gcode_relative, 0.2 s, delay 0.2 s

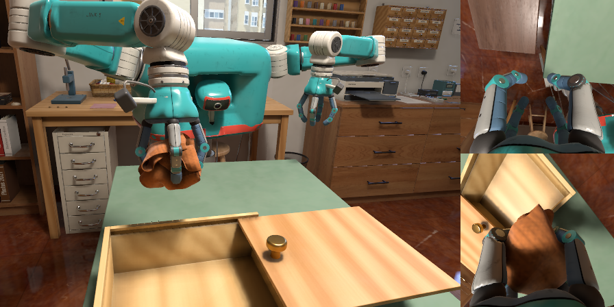R 591 -331 163, 24 -5 -97, -93 28 -24, 42, tips 0 -31 123, 24 0 123, 0 25 123, -24 0 123. L 345 213 141, 0 1 -100, 53 -85 -1, 47, tips 0 30 123, 30 0 123, 0 -30 123, -30 0 123. Base. Camera 1033 -509 362, -80 50 -33, 52 85 5

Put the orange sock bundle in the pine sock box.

T1 G91 G1 X34.9 Y-9.7 Z-0.4 A-0.4 B-2.2 C0.1 S40.3
T2 G91 G1 X0.0 Y0.0 Z0.0 A0.0 B0.0 C0.0 S46.9
